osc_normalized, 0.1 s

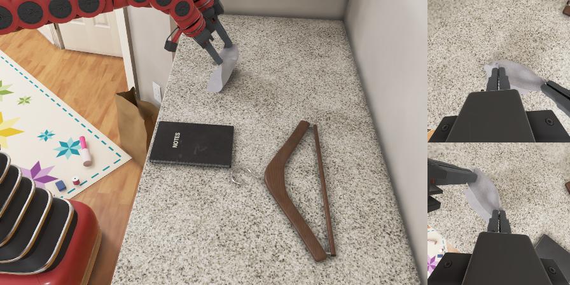R 776 166 122, 42 29 -86, 57 -82 0, 2. L 802 263 121, 51 5 -86, 12 -99 1, 2. Camera 841 -812 757, -5 71 -70, 100 9 1

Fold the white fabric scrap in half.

[-0.075, 0.021, -0.033, 0.000, 0.000, 0.001, 0.90, -0.072, 0.019, -0.032, 0.000, 0.000, 0.001, 0.90]
